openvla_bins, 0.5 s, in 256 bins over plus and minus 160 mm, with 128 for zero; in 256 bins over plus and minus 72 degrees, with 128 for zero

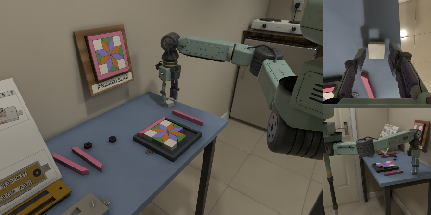R 33 -48 1011, -2 88 48, 77 -30 57, 47. Base. Camera 486, 2 -88 -48

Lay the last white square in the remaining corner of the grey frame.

128 134 131 128 128 128 100 128 128 128
